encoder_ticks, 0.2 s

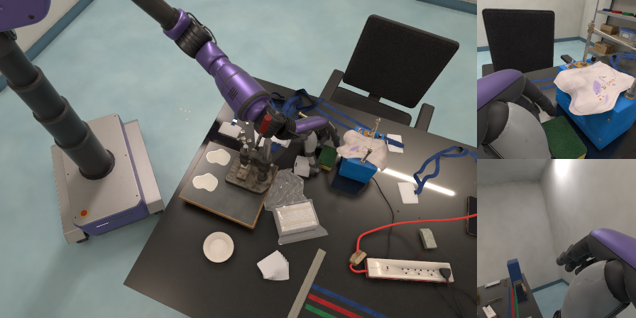R joints 15 23 -26 136 28 -51 58, 633 -16 494, 24 84 -48, 90 -1 43, 168, tips 26 -19 216, 37 182 218, 7 183 219, -22 184 213, -49 181 180. L joints 6 36 6 75 -16 -70 132, 654 1013 31, 54 32 -78, 51 -86 0, 86, tips 26 -5 218, 26 -158 220, 11 -76 130, -17 -70 115, -38 -68 104. Torso joints 618. Camera 1115 429 1169, -45 18 -88, 38 93 0
2219,2315,1757,3600,2366,1473,2706,168,26,-19,216,37,182,218,7,183,219,-22,184,213,-49,181,180,2115,2454,2121,2905,1868,1253,3546,86,26,-5,218,26,-158,220,11,-76,130,-17,-70,115,-38,-68,104,618

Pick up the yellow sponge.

2219,2315,1757,3600,2367,1473,2706,168,26,-18,216,37,182,218,7,183,219,-22,184,213,-49,181,180,2115,2454,2121,2905,1869,1253,3546,80,26,-11,218,26,-151,220,11,-76,131,-17,-70,115,-37,-68,104,618
